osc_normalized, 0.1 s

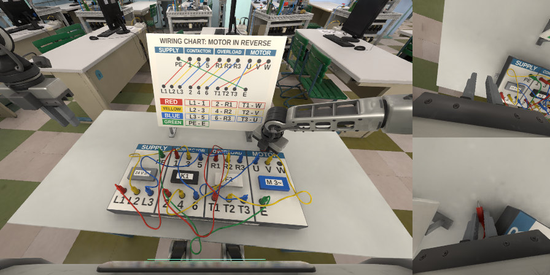R 450 -247 14, 15 -19 -97, -77 -63 0, 14. L 411 401 216, 0 0 -100, 1 -100 0, 21. Base. Head 0 50. Camera 117 0 494, 64 0 -77, 0 -100 0

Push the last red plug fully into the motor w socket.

[0.000, 0.000, 0.000, 0.000, 0.000, 0.000, 0.78, 0.000, 0.000, 0.000, 0.000, 0.000, 0.000, 0.61, 0.000, 0.000, 0.000, 0.000, 0.000]
